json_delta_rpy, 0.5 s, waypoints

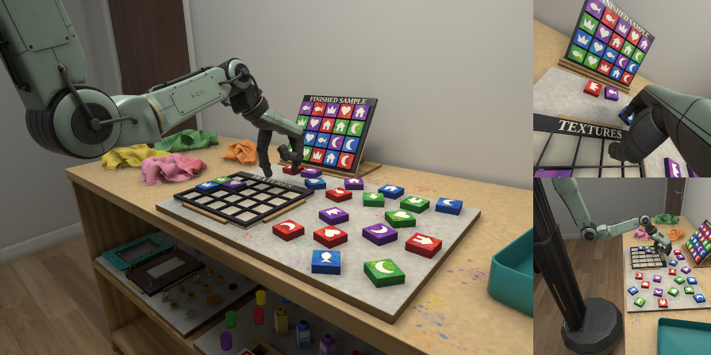R 614 18 77, 0 1 -100, 92 -39 0, 33, tips 19 20 149, 20 92 150, 8 53 89, -13 48 79. Base. Camera -26 -542 348, 68 65 -33, 68 -73 -5

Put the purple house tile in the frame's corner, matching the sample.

{"arm": {"position": {"x": 122.8, "y": -138.6, "z": -6.7}, "rotation": {"roll": -0.4, "pitch": 0.1, "yaw": -33.0}, "thumb": {"thumb_x": 0.1, "thumb_y": -0.1, "thumb_z": 0.0}, "middle": {"middle_x": 0.0, "middle_y": 0.1, "middle_z": 0.2}, "ring": {"ring_x": 0.0, "ring_y": 0.0, "ring_z": -0.4}}}
